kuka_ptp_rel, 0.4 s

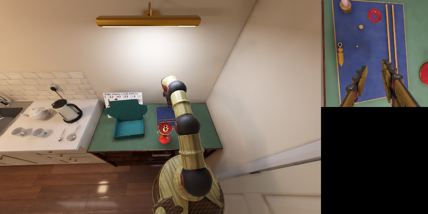R joints 14 63 10 55 -11 66 -81, 716 -225 166, -27 -11 -96, -92 32 22, 33. Torso joints 414. Base. Camera 53 159 1080, 58 -24 -78, -38 -93 0

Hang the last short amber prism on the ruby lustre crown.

PTP_REL {A1 4.44, A2 9.56, A3 -2.19, A4 -9.88, A5 7.45, A6 -6.29, A7 -7.40}
